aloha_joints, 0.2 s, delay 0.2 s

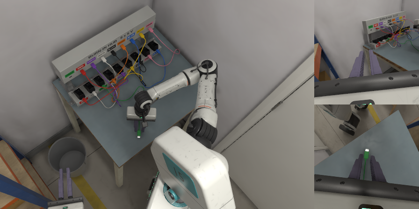R joints 28 78 -47 130 -102 78 -62, 295 -288 837, -5 16 -99, 94 34 0, 24. L joints 42 57 -69 113 145 -5 91, 497 43 965, 51 -85 -17, -86 -51 -3, 16. Torso joints 375. Base. Camera 185 185 2254, 5 -40 -91, -93 -35 10
[0.734, 0.990, -1.212, 1.972, 2.531, -0.088, 1.588, 0.13, 0.485, 1.355, -0.823, 2.272, -1.784, 1.367, -1.081, 0.19, 0.375, 0.000, 0.000, 0.000]

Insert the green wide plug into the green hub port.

[0.733, 0.990, -1.212, 1.972, 2.531, -0.088, 1.588, 0.13, 0.433, 1.308, -0.872, 2.226, -1.887, 1.318, -1.075, 0.19, 0.375, 0.000, 0.000, 0.000]
